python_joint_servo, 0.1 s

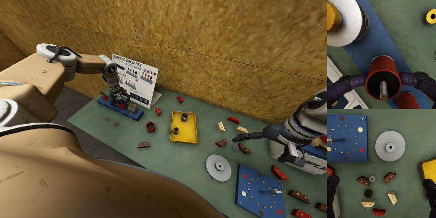R joints 107 28 -99 112 -84 13 84, 356 -201 262, 0 0 -100, 0 100 0, 126, tips 0 -74 146, 0 74 147. L joints 84 53 -120 59 -58 14 72, 395 533 70, 0 0 -100, -87 49 0, 39, tips 0 30 130, 0 -25 130. Torso joints 646. Base. Head 28 51. Camera 84 37 659, 55 29 -78, 47 -88 0
right.servo_j([1.860, 0.489, -1.719, 1.952, -1.463, 0.228, 1.458])
right.gripper.move(0.126)
right.move_thumb(0.000, -0.074, 0.146)
right.move_index(0.000, 0.074, 0.147)
left.servo_j([1.462, 0.917, -2.090, 1.028, -1.004, 0.238, 1.257])
left.gripper.move(0.039)
left.move_thumb(0.000, 0.030, 0.130)
left.move_index(0.000, -0.025, 0.130)
torso.move(0.646)
base.move(0.000, 0.000, 0.000)
head.move(0.488, 0.898)

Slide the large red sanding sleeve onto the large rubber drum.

right.servo_j([1.860, 0.488, -1.719, 1.952, -1.464, 0.228, 1.458])
left.servo_j([1.443, 0.910, -2.088, 1.014, -0.987, 0.238, 1.257])
left.gripper.move(0.024)
left.move_thumb(0.000, 0.026, 0.128)
left.move_index(0.000, -0.017, 0.128)
base.move(0.000, 0.000, 0.001)
